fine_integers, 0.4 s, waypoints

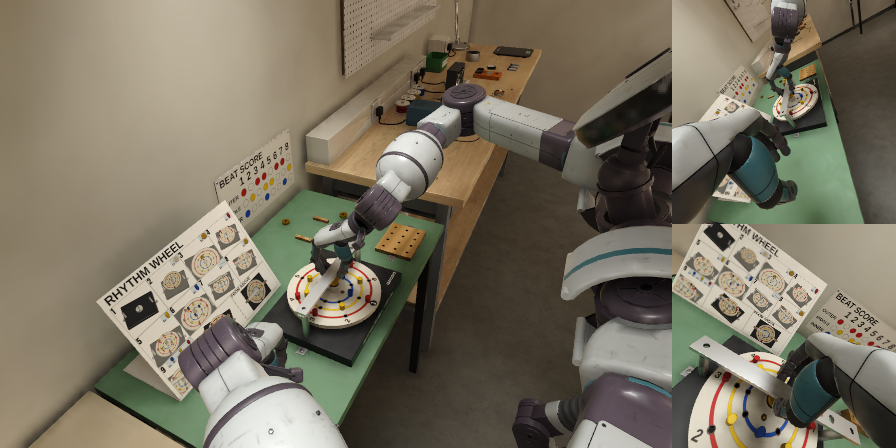R 678 -2 131, 0 0 -100, 100 -2 0, 24, tips 22 36 153, 33 80 154, 9 81 154. L 598 388 215, 1 0 -100, -42 91 0, 42, tips 22 -27 153, 34 -89 154, 9 -89 154. Base. Camera 246 748 923, 39 -70 -60, -89 -46 -4
67803,-226,13124,22436,21984,-20,2378,2184,3633,15256,3319,8026,15434,908,8076,15384,59771,38768,21480,-6663,30608,-32,4226,2160,-2659,15282,3356,-8913,15425,853,-8938,15423,0,0,0

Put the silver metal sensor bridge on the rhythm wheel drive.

67703,-237,12004,22435,21984,-13,936,2466,6482,14221,3122,6427,14935,816,6598,14792,59754,38756,21482,-6662,30607,-32,4226,2170,-2650,15284,3352,-8908,15427,851,-8997,15435,3,-12,-2
